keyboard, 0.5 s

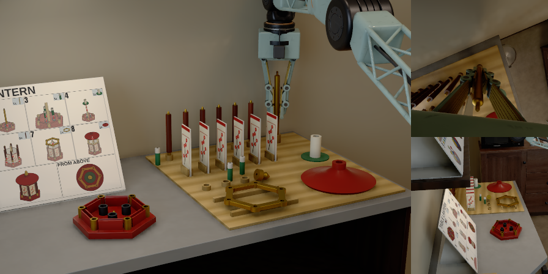R 210 568 1966, 0 100 0, 100 0 -8, 15. Camera 675, 0 31 95, 100 0 0

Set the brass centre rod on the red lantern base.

> d15 r19 s47 q9 x15
